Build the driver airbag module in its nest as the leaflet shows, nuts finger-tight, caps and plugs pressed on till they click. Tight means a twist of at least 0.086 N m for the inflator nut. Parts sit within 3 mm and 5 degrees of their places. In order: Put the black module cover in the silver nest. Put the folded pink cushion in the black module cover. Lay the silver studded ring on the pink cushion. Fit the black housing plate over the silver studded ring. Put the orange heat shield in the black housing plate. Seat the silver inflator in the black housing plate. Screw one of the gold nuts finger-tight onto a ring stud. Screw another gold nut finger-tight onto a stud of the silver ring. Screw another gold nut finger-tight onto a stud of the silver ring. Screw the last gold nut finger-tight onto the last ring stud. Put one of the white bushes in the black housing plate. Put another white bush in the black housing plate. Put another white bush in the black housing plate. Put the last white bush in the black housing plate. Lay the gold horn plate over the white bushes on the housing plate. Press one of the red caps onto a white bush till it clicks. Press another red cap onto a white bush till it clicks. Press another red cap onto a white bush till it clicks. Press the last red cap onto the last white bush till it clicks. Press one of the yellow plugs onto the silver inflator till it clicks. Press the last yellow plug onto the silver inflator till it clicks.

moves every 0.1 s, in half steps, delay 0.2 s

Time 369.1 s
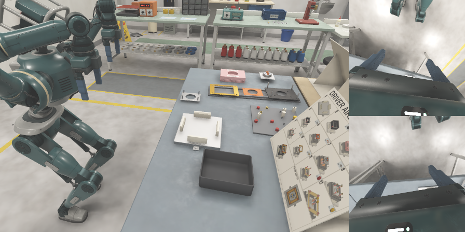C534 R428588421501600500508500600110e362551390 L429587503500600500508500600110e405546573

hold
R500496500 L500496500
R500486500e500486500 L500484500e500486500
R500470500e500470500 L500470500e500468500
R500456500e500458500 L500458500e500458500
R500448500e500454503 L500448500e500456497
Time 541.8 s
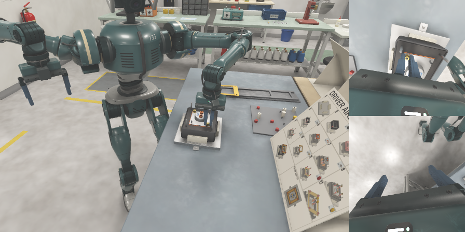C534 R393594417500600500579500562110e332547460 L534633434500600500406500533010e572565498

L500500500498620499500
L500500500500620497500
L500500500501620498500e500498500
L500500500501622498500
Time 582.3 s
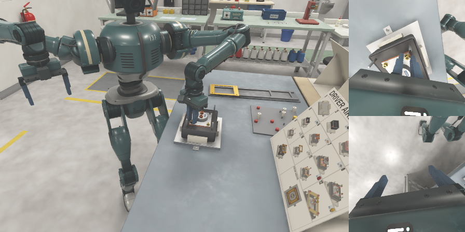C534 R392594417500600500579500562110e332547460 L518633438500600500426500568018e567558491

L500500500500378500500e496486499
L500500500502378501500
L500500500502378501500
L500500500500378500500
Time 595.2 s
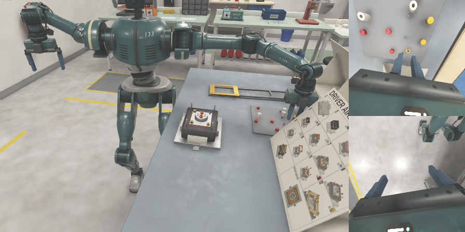C534 R359594482500600500599500515110e327547550 L627636447500600500596500474022e587571510

hold
hold
hold
L502514501
L503528500
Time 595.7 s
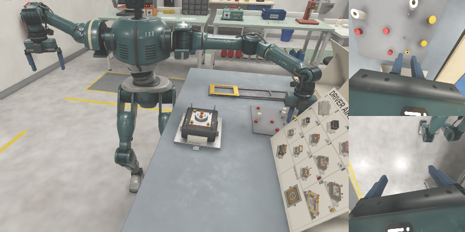C534 R359594482500600500599500515110e327547550 L628638447500600500597500474022e587571510

L503536500
L501536498
L498530499500498500500
L498524499
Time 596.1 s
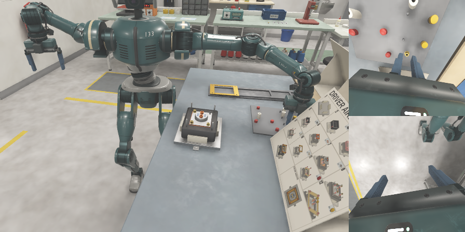C534 R359594482500600500599500515110e327547550 L628643447500600500597500474022e587572508

L500514500
hold
hold
hold
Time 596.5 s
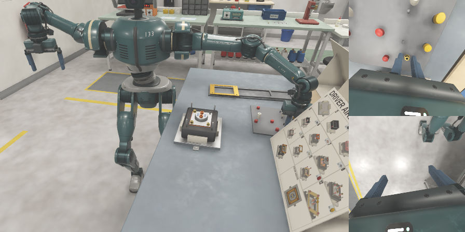C534 R359594482500600500599500515110e327547550 L628648447500600500597500475022e587573507

hold
L500500500500500500478
hold
hold
hold
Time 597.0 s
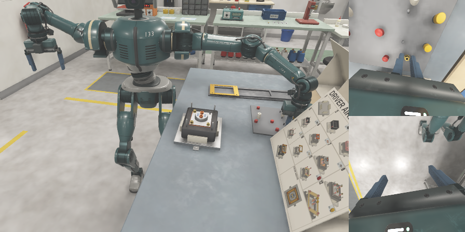C534 R359594482500600500599500515110e327547550 L628648447500600500597500475014e587573507

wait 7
L498500499
hold
hold
hold
L500484500
L500464500500502500500
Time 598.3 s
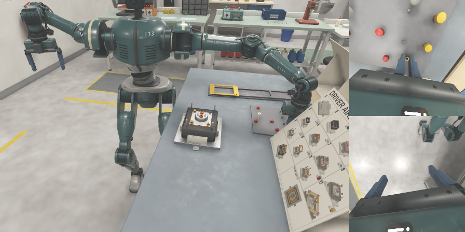C534 R359594482500600500599500515110e327547550 L628648447500600500597500475010e587573507

L492444501500504500500
L481434503500506500500
L455442505501514498500
L432460506501522498500
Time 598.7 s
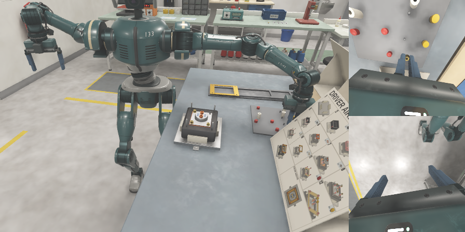C534 R359594482500600500599500515110e327547550 L626640447500600500596500473010e587572509

L405472510500528500500
L389476512502534501500
L379478513502538501500
L377478512502538501500
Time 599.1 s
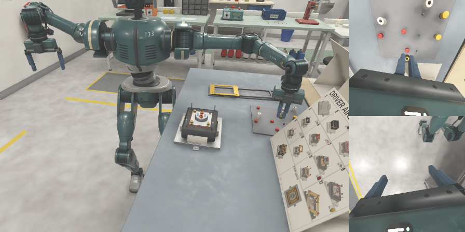C534 R359594482500600500599500515110e327547550 L611632448501600500590499457010e589573520

L374478512502538501500
L374478512502538501500
L374480512500538503500
L375480511500538503500
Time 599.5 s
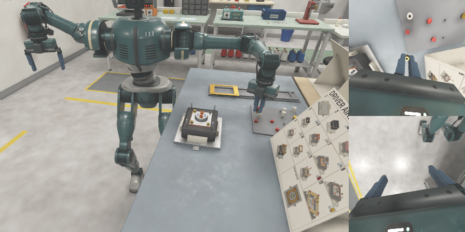C534 R359594482500600500599500515110e327547550 L585627451501600500575499434010e590575526

L375480511502538501500
L375480511502538501500
L385482510502536501500
L401490509502530501500
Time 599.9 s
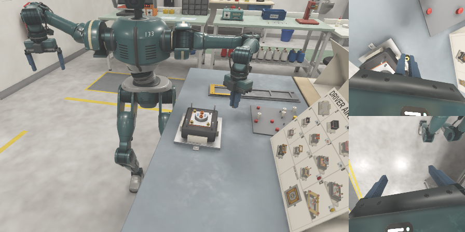C534 R359594482500600500599500515110e327547550 L559622453501600499555499417010e589574523

L425514506502524501500
Re500502500 L449536503500516503500e494488474
L473540503500508503500
L490530500
